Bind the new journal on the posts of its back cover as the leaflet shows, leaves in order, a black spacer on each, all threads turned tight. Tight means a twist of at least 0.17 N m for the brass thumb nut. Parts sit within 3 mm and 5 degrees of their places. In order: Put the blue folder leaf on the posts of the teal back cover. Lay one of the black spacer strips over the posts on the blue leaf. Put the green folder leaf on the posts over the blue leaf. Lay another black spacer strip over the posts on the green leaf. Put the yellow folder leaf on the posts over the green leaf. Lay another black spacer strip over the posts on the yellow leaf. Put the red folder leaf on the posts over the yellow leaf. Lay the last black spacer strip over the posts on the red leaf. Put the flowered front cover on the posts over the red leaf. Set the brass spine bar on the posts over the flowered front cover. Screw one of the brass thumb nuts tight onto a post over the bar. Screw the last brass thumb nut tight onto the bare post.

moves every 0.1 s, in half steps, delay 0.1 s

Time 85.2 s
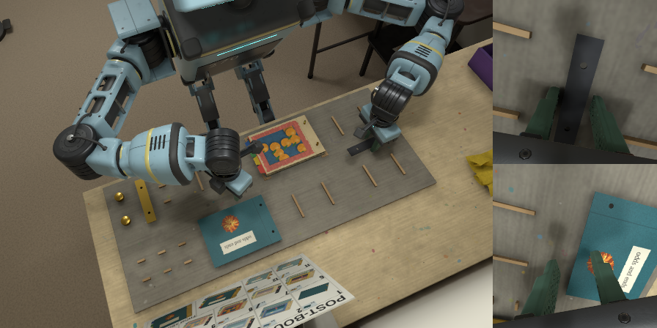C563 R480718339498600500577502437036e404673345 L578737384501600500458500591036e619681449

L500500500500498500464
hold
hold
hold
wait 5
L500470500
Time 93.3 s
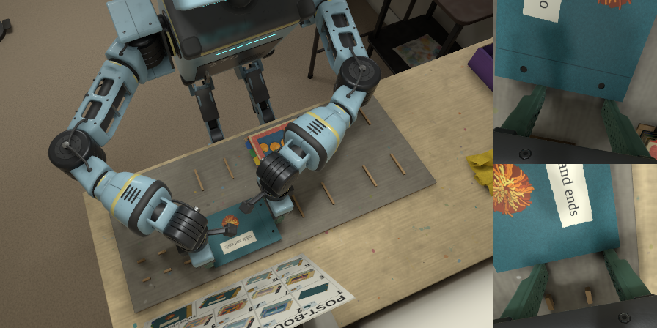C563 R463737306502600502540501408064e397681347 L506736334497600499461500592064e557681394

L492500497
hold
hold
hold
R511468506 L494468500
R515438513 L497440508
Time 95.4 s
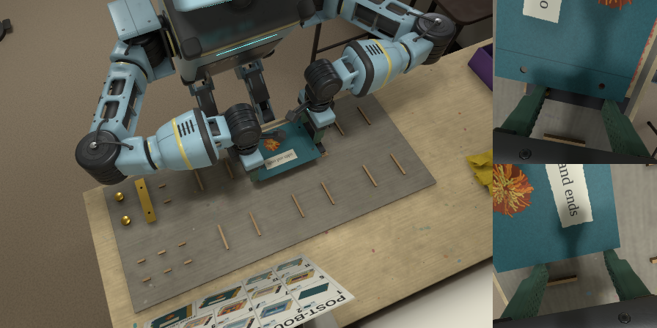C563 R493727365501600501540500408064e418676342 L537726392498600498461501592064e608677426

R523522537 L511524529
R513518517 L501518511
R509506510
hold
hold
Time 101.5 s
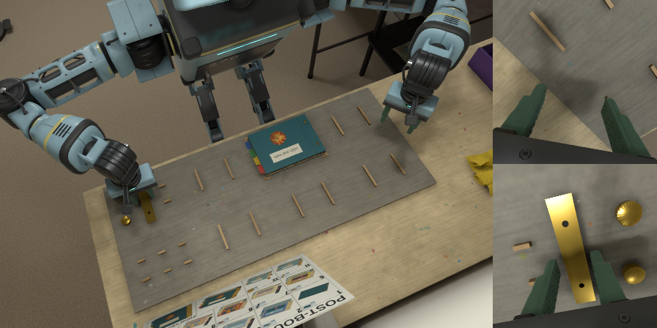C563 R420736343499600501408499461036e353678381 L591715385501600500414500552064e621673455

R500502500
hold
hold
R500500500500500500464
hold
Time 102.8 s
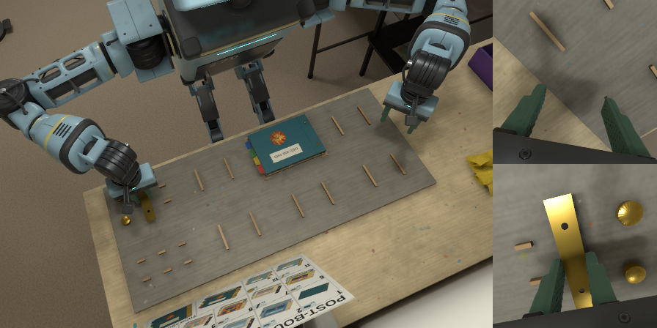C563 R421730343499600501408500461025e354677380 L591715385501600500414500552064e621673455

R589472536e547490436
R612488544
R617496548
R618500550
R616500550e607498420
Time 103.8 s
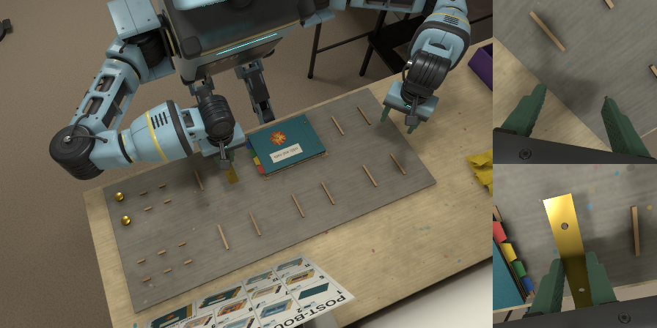C563 R481726368498600500408498461025e409675344 L591716385501600500414500552064e621672455

R617500548e637488489
R617500548
R617500548
R616500550
R617500548
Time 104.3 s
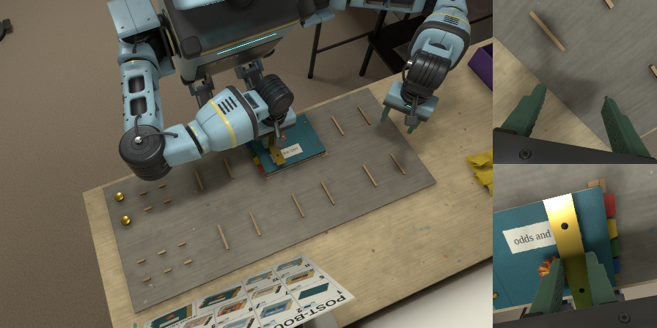C563 R513726382498600500408498461025e446674345 L591716385501600500414500552064e621672455

R611500546
R600502540
R571512526
R538524513
R514518503
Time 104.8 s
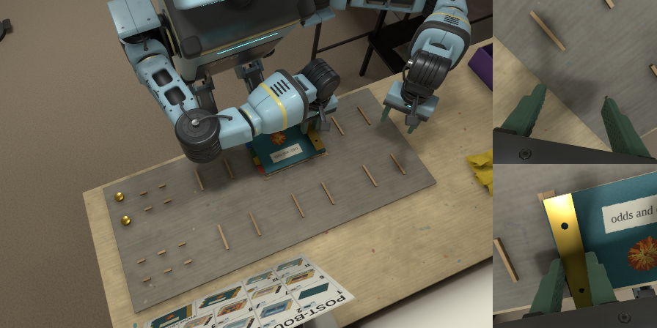C563 R535729392498600500408498461025e468675355 L591715385501600500414500552064e621672456

R503506499
hold
hold
R500500500
R499502502
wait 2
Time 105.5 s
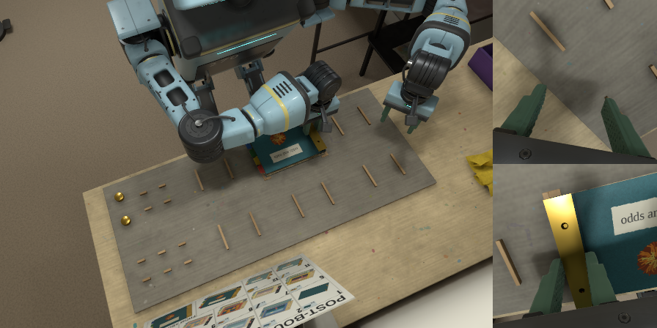C563 R535730392498600500408499461025e468676355 L591715385501600500414500552064e621672456

R500504500
R500508500
hold
R499502502
hold
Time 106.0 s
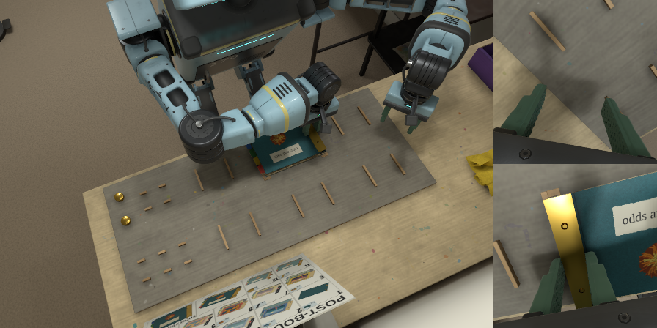C563 R535731392498600500408499461025e468676355 L591715385501600500414500552064e621672456

R500500500
hold
R500504500
R500510500502500501500
hold
R499502497
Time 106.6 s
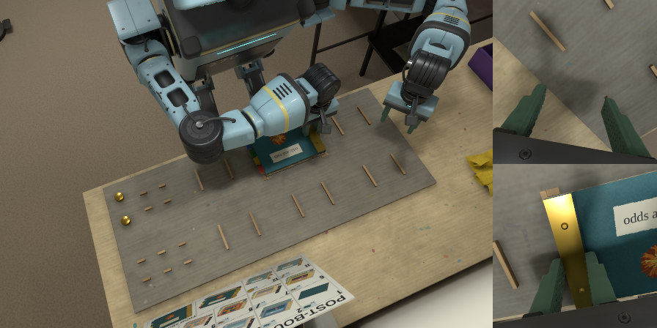C563 R535732392498600501408499461025e468677355 L591715385501600500414500552064e621672456

hold
hold
hold
R500502500500500500511
hold
hold
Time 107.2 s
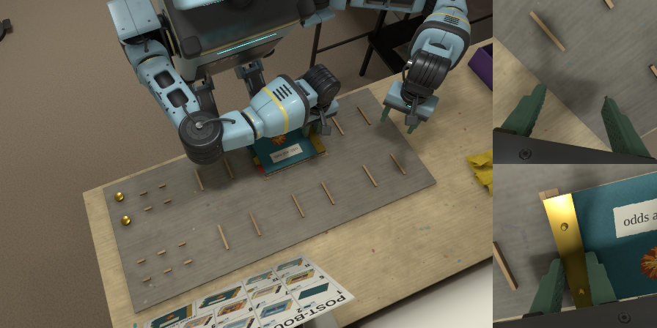C563 R535732392498600501408499461035e468677355 L591715385501600500414500552064e621672456

hold
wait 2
R494470498500498500512
R484442492500490500500
R449452475500466500500
R412478456500444500500
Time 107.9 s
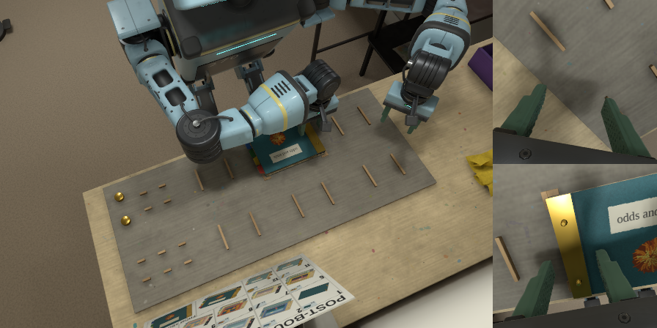C563 R532725391498600501411499454048e463673352 L591715385500600500414500552064e621672456

R392496445500432500500
R388500444500428500500
R388502444500428500500e377502471
R389502446500428500500
R388502445502428501500
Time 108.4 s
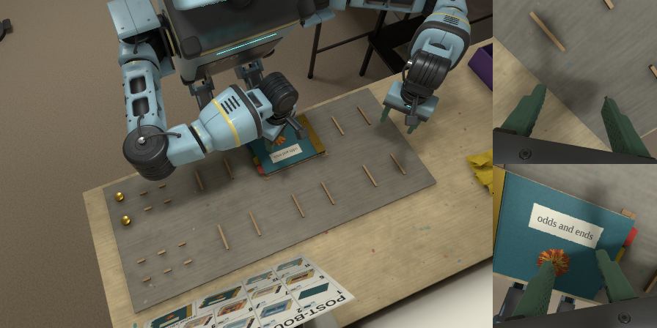C563 R503724375499600500456499410048e430674343 L591716385500600500414500552064e621673456

R388502444502428501500
R390502444500428500500
R389502446499428502500
R388502445499426502500e373500538
R390500444500428500500e378500548
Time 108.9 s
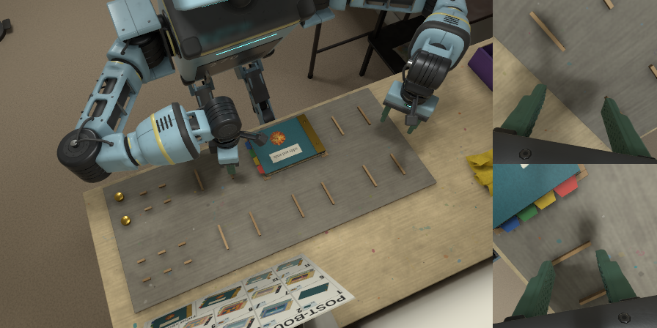C563 R473724360499600501523501403048e394677348 L591715385500600500414500552064e621673456

R394500445500430500500e391502554
R393502447499430502500e404500559
R395502448499430502500e414500562
R395502448500430500500e419502566
R395502448500430500500e432498564
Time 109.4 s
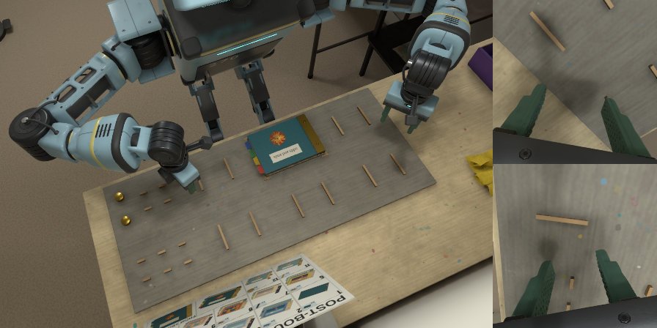C563 R444724345499600501578502437048e367677364 L591715385500600500414500552064e621673455

R395500448500430500500e441498563
R396500446499430502500e452496556
R395502448499432502500
R410500455500442500500
R435500468500456500500
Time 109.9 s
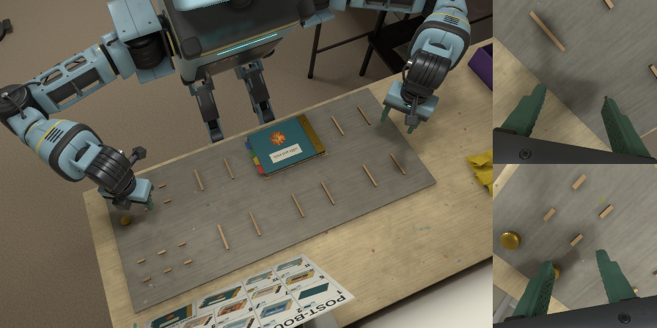C563 R416725331499600502600501496048e355677379 L591715385501600500414500552064e621673455

R464502482497474501500
R488500492497490501500
R499500497
R500500500
R500502500500500500488
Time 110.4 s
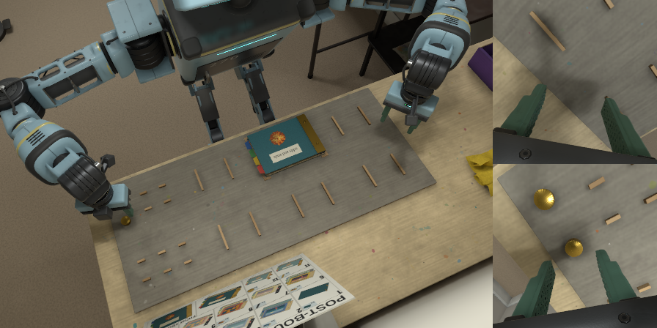C563 R409725327499600501599500512048e354677381 L591715385501600500414500552064e621673455

R500516500
R500536500
R501544498
R501542498
R500534500
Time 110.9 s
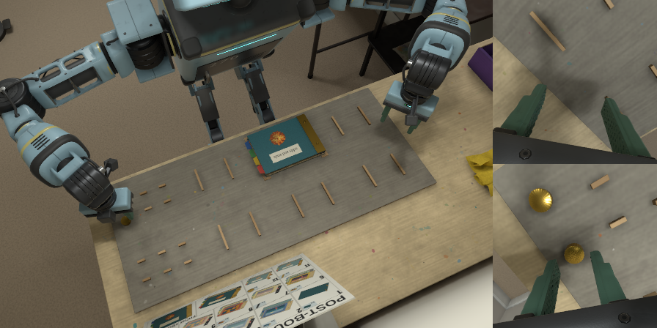C563 R409732327499600501599500512036e354678381 L591715385501600500414500552064e621673455

R500526500
R500516500
hold
hold
R500500500500500500464
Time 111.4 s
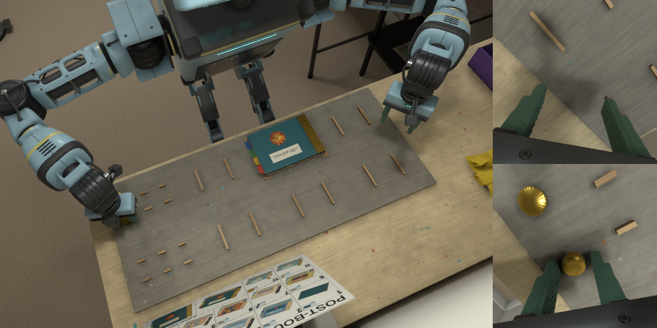C563 R409737327500600501599500512036e354678381 L591715385501600500414500552064e621673455

hold
hold
hold
hold
hold
R500468500
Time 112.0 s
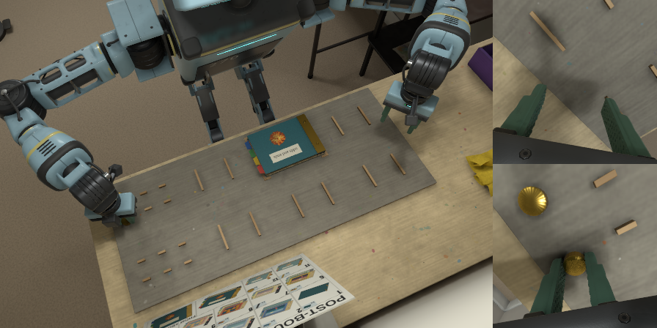C563 R409737327499600501599500512023e354678381 L591715385501600500414500552064e621673455

R508438503500498500500
R539438515500488500500
R576458532502474501500
R600480542501466503500e536496449
R611494548500464500500
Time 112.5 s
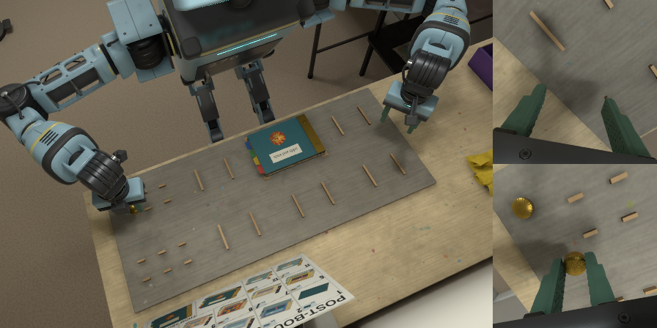C563 R423725333498600501596501529023e359677374 L591715385501600500414500552064e621673455

R612498548501462498500
R614500549501460498500
R614500549500462500500e578502431
R614502549500462500500e588502432
R614500549501462498500e601500437
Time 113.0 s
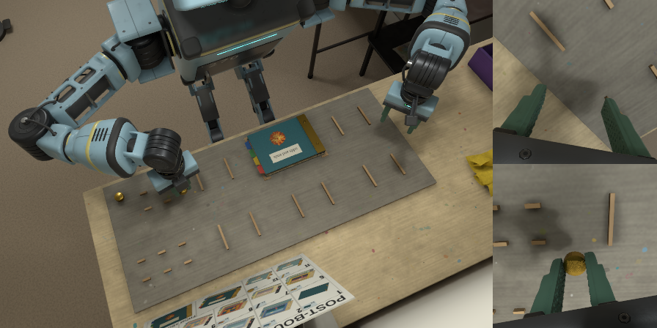C563 R454725347498600501579501561023e378678356 L591716385501600500414500552064e621673455

R614498549501462498500e608500443
R614498549501462498500e616500450
R614502549500462500500e621502458
R613500548500462500500e622500469
R614498549501460498500e625498481
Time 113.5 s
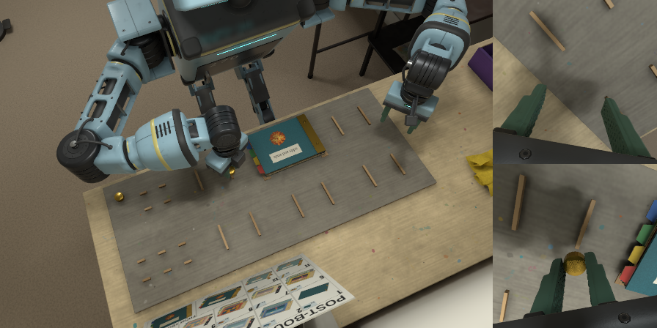C563 R485725360498600500552501585023e411678343 L591715385501600500414500552064e621673455

R614500549501460498500e625498491
R614500549500462500500
R614500549500462500500
R613500548501462498500
R609500547501464498500
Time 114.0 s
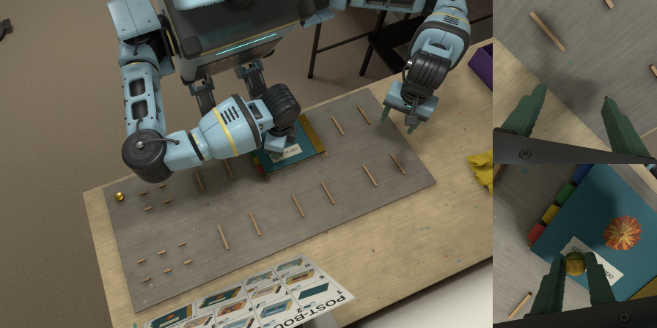C563 R516725374498600501518500598023e445677345 L591716385501600500414500552064e621672455

R598502541499468497500
R568512529499476497500
R537520515501488498500
R514516503501496498500
R503506499
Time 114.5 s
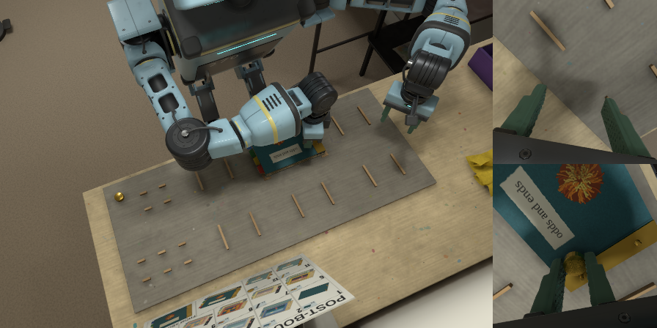C563 R532728381499600500499500600023e461679351 L591715385501600500414500552064e621672455

hold
hold
R515500501
R531502502
R537502504
R530500504
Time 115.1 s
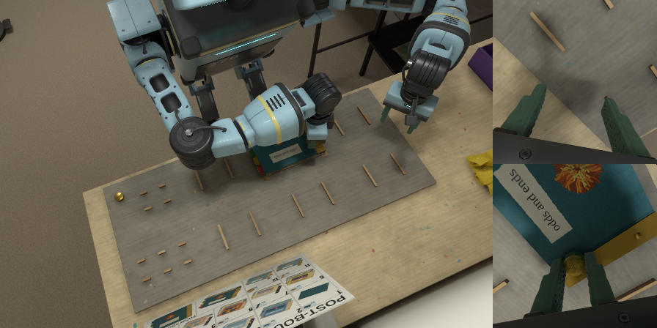C563 R536728382498600500499500600023e466679354 L591715385501600500414500552064e621672456

R516500501
R504502499
R500506500
R500510500
hold
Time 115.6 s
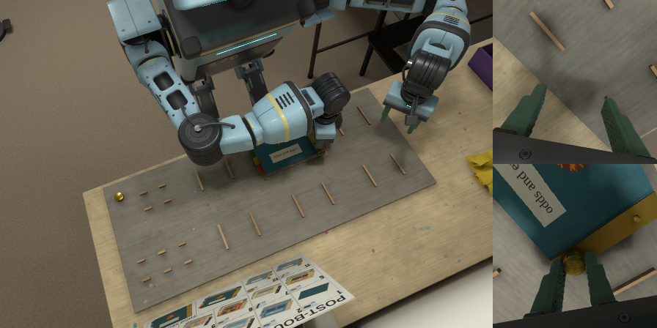C563 R539729382499600500499500600023e467679355 L591715385501600500414500552064e621672455

R500502500
hold
hold
R500502500499546502500
R500502500499592502500
R500502500500608500500
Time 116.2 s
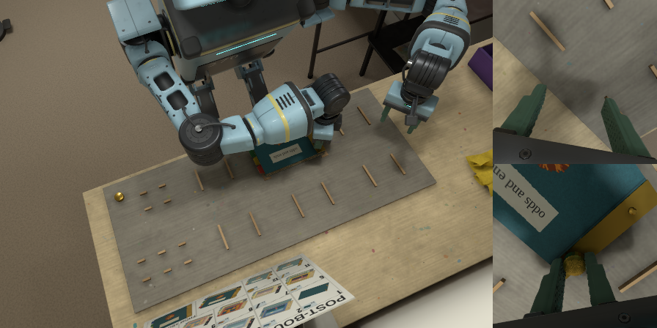C563 R539730382498600500532501595023e468679355 L591715385501600500414500552064e621672456

R500502500500612500500
R500502500500612500500
R500502500500612500500
R500502500500612500500
R500502500500610500500
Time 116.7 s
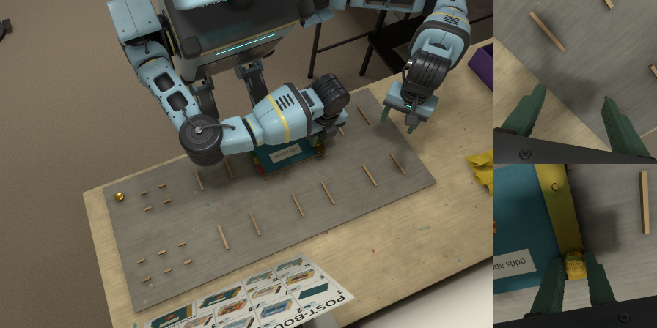C563 R539730382499600500598501519023e468681355 L591715385501600500414500552064e621672456

R500502500500610500500
R500502500500610500500e502498501
R500502500500610500500
R500502500500612500500
R500502500500612500500
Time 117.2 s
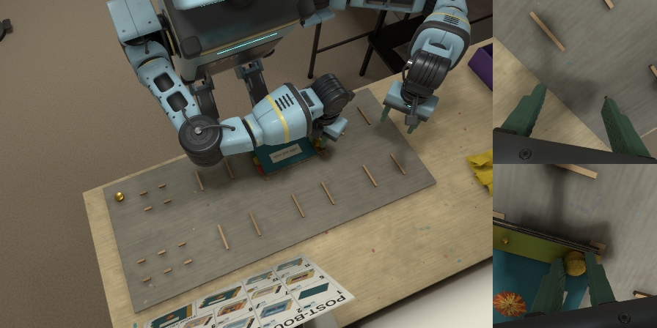C563 R539730382499600500566501425023e467681355 L591715385501600500414500552064e621672456

R499502502500610500500
R500502500500610500500
R500502500500610500500
R502502501500610500500
R502502501500612500500
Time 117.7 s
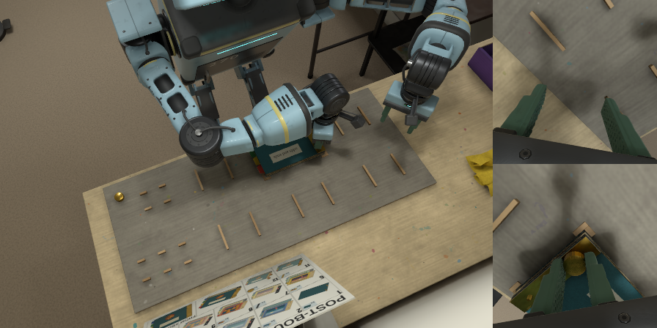C563 R539730382499600500469500405023e468682355 L591715385501600500414500552064e621672456

R502502501500612500500
R500502500500610500500
R500502500500610500500
R502502501500612500500
R502502501500612500500
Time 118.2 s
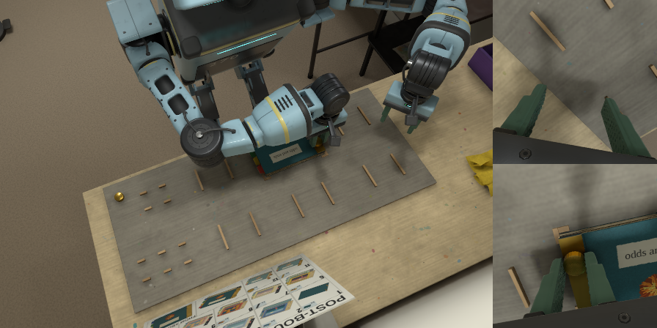C563 R539730382499600500402499480023e468684355 L591715385501600500414500552064e621672456

R502502501500610500500e502502501
R502502501500610500500
R500502500500604500500
R500502500500564500500
R500502500500522500500
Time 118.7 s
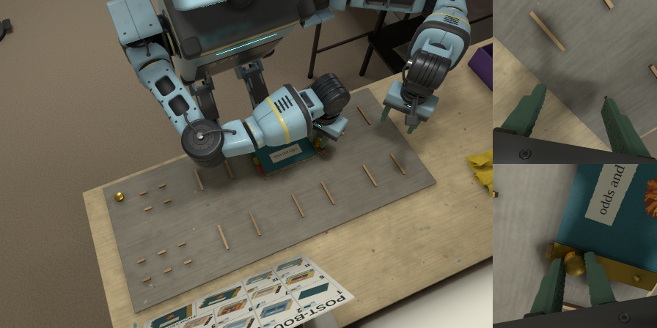C563 R539730382498600500423499564023e468686355 L591715385501600500414500552064e621673456

hold
hold
hold
R502502501500486500510
R502502501500466500500e499488497
R500500500500430500500e497470495
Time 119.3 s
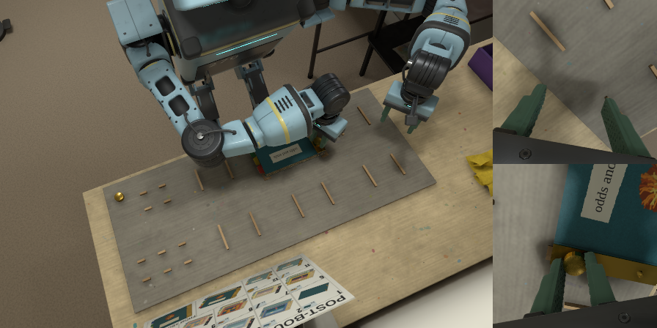C563 R540730382499600500420499560033e468685355 L591715385501600500414500552064e621673455

R500498500500398500500
R500498500500384500500
R500500500502384501500
R500500500500382500500
R500500500500382500500
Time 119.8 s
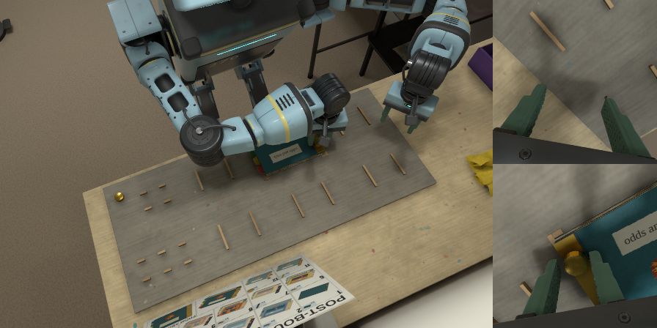C563 R540730382498600500405498468033e468681355 L591715385501600500414500552064e621673455

R500500500500382500500
R500500500500382500500
R500500500500384500500
R500500500500386500500
R500498500500388500500
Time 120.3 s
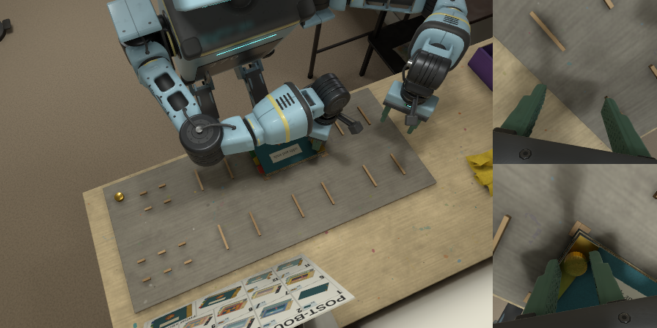C563 R540730382499600500486499401033e468680355 L591715385501600500414500552064e621673455

R500498500502388501500
R500500500502386501500
R500500500500386500500
R500500500500388500500
R500500500500388500500
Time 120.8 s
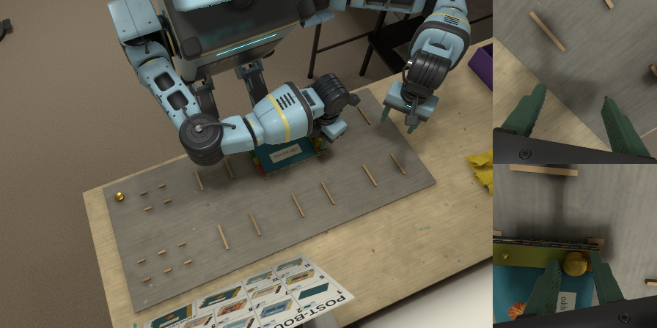C563 R539730382498600500580501440033e468679355 L591715385501600500414500552064e621673455

R500500500500388500500
R500500500502388501500
R500500500502388501500
R500500500500386500500
R500500500500386500500
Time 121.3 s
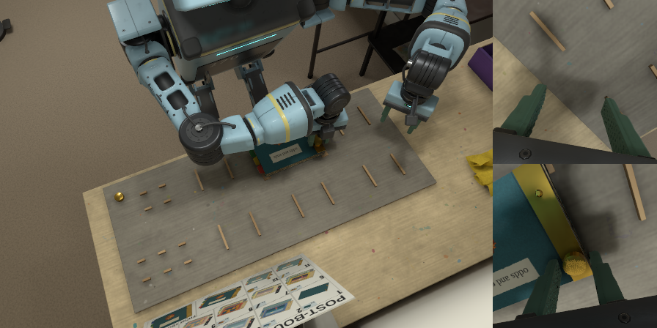C563 R540730382498600500591501541033e468679355 L591715385501600500414500552064e621673455

R500500500500384500500
R500500500500382500500
R500500500500382500500
R500500500500404500500
R500500500500452500500
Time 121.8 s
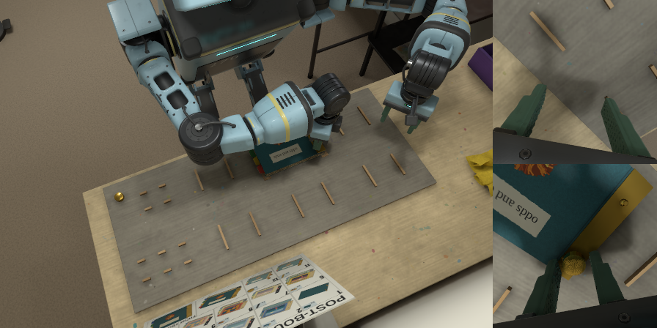C563 R540730382498600500507500600033e468678355 L591715385501600500414500552064e621673455

R500500500500486500500
hold
hold
R500500500500514500466
R500500500500534500500
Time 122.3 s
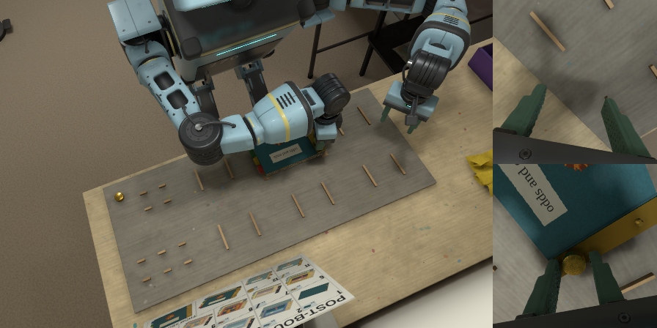C563 R540730382499600500496500600033e468678355 L591715385501600500414500552064e621673455

R500500500500566500500
R500500500500596500500
R500500500500610500500
R500500500500612500500
R500500500500612500500
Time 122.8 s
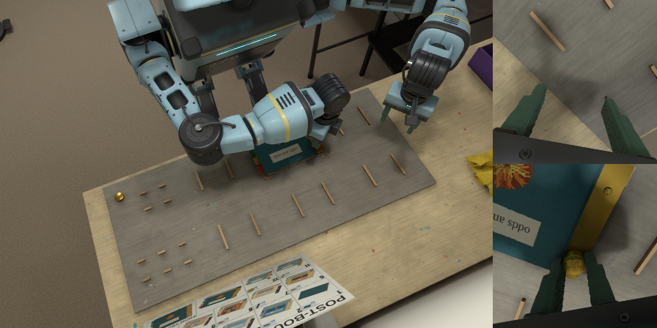C563 R540730382499600500567501574023e468679355 L591715385501600500414500552064e621673455

R500500500500614500500
R500500500500612500500
R500500500500612500500
R500500500500614500500e500496500
R500500500500614500500
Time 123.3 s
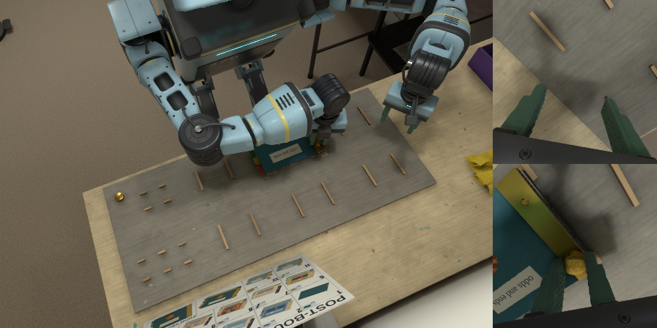C563 R539730382499600500598501478023e467679355 L591715385501600500414500552064e621673455

R502500501500614500500
R502500501500612500500
R500500500500612500500
R500500500500612500500
R500500500500612500500
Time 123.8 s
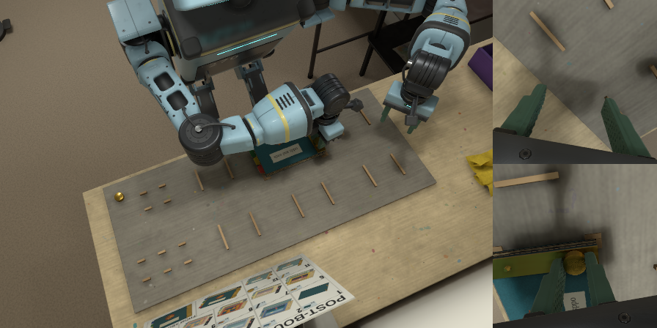C563 R539730382499600500528500404023e468680355 L591715385501600500414500552064e621673455

R500500500500614500500
R500500500500614500500
R500500500500614500500
R500500500500612500500
R500500500500612500500
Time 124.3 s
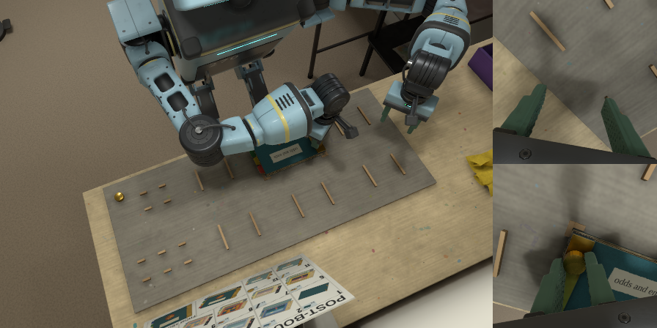C563 R540730382499600500429499429023e468681355 L591715385501600500414500552064e621673455

R500500500500612500500
R500500500500616500500
R500500500500618500500
R500500500500618500500e500498500
R500500500500610500500
